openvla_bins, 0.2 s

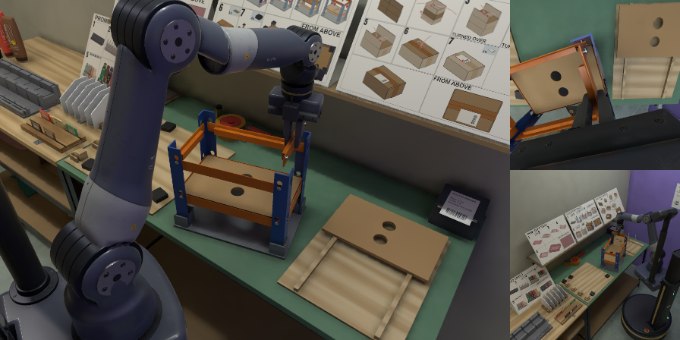R 87 -68 941, -1 79 62, 93 23 -27, 12. Base. Camera 817, 2 -79 -62

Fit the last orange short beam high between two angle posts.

127 141 139 128 127 129 1 128 128 128
